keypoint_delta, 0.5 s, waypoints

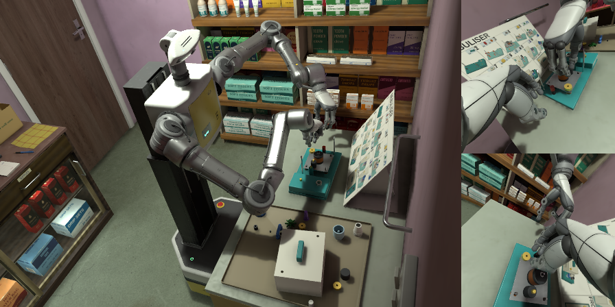R 157 1058 1237, -1 100 2, 59 -1 80, 14, tips 16 36 134, 26 66 135, 7 66 135, -11 44 71. L 222 1060 1346, -20 95 -22, -51 9 85, 32, tips 15 -27 134, 25 -74 136, 7 -75 135, -11 -43 71. Base. Camera 1168, -12 65 75, 98 18 0

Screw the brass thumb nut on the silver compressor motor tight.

R490471432493498533497497508t500503500i500496500m500497500r500500500 L478497454522505532485508527t500499499i501500500m500500500r500500500 B500500500
